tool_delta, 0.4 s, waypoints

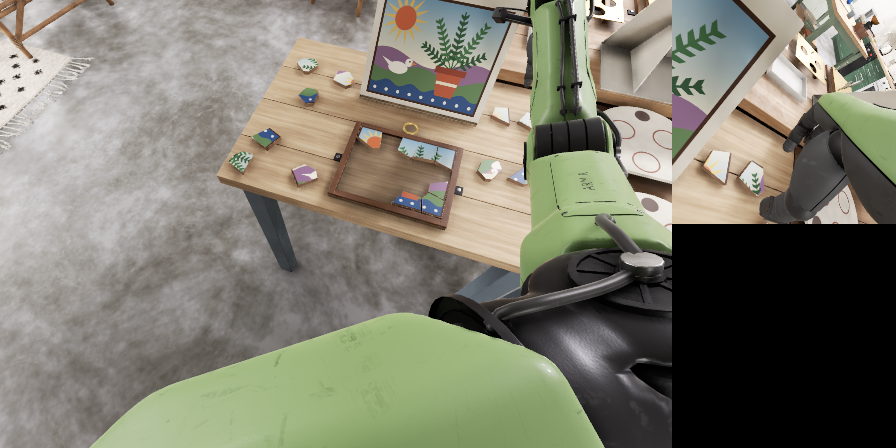R 433 500 614, 21 97 -14, 55 0 83, 37, tips 15 11 124, 15 82 125, 7 44 74, -10 40 66. Base. Head -17 64. Camera 683, 0 90 43, 100 0 0

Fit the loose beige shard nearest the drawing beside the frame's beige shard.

R501550496497511493499t500500500m500500500r500500500 B500500500
